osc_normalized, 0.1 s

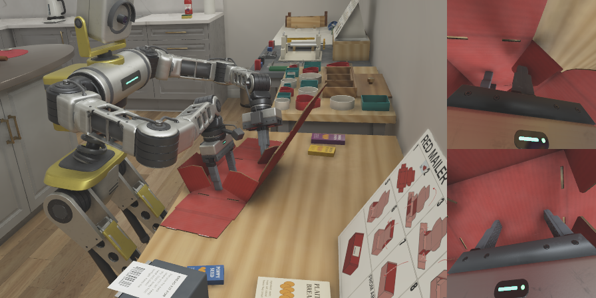R 386 -51 16, 20 -4 -98, -18 -98 0, 89. L 479 59 55, 16 -51 -84, 94 -17 28, 0. Base. Camera 678 -1076 570, -25 88 -40, 97 25 -5

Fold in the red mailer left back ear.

[0.000, 0.000, 0.000, 0.000, 0.000, 0.000, -0.63, 0.030, -0.037, -0.028, 0.006, -0.005, 0.007, 1.00, 0.000, 0.000, 0.000]
